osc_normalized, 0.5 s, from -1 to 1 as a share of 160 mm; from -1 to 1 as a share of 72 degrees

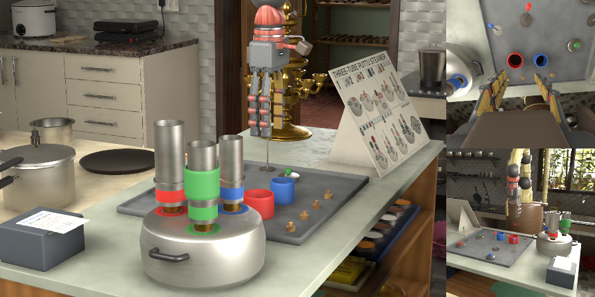R 560 150 207, -1 0 -100, 1 -100 0, 69. Base. Camera -153 1505 571, 50 -82 -26, -85 -52 -1

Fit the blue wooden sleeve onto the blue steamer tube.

[0.071, -0.473, -0.494, 0.006, 0.004, 0.000, -0.05, 0.000, 0.000, 0.000]
